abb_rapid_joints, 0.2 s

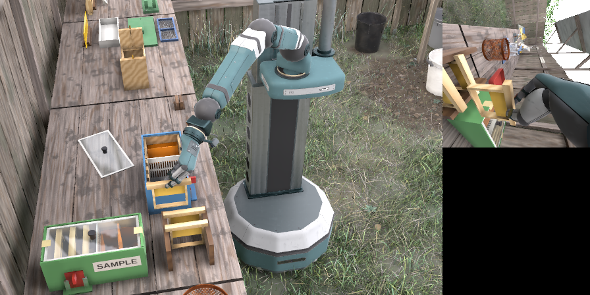R joints 40 52 59 5 -52, 681 -549 233, 11 -71 -69, 99 -1 17, 4, tips 16 33 124, 17 59 125, 6 45 63. Torso joints 644. Base. Camera 1792 -580 1222, -77 13 -62, 18 98 -1
MoveAbsJ [40.3,52.3,59.4,5.2,-52.0], vmax, fine, tool0;
g_MoveTo 3.5;
Set_thumb [15.7,33.4,123.9];
Set_index [16.5,59.0,125.0];
Set_middle [6.5,44.9,62.6];
Set_torso [644.1];
Set_base [0.0,0.0,0.0];

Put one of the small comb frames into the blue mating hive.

MoveAbsJ [40.2,52.4,59.2,5.3,-52.0], vmax, fine, tool0;
g_MoveTo 0.0;
Set_thumb [17.1,47.6,118.6];
Set_index [18.4,45.3,119.9];
Set_middle [6.5,44.9,62.5];
Set_base [-55.1,0.1,-0.1];
